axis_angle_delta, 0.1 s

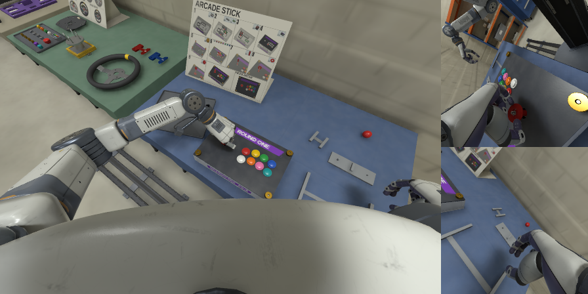R 173 -508 162, 0 0 -100, 96 -28 0, 24, tips 15 27 124, 23 66 125, 6 67 125, -9 40 66, -22 40 59. L 444 -42 83, 24 -25 -94, 72 69 0, 19, tips 17 -22 107, 17 -69 108, 7 -44 64, -10 -42 58, -21 -41 52. Base. Head -3 62. Camera 114 -3 647, 47 -2 -88, -5 -100 0

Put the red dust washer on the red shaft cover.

right position: 0.0 0.0 0.0; gripper: 2.4; thumb: 0.0 -0.1 0.0; index: 0.0 0.0 0.0; middle: 0.1 0.0 0.0; ring: 0.0 0.0 0.0; little: 0.0 0.0 0.0
left position: 0.1 -0.1 -0.1; rotation: 0.70 0.72 0.00 5.3; gripper: 0.4; thumb: 0.0 -0.3 -0.1; index: 0.1 0.5 -0.2; middle: 0.0 0.0 0.0; ring: 0.0 0.0 0.0; little: 0.0 0.0 0.0
base: 0.0 0.0 0.0
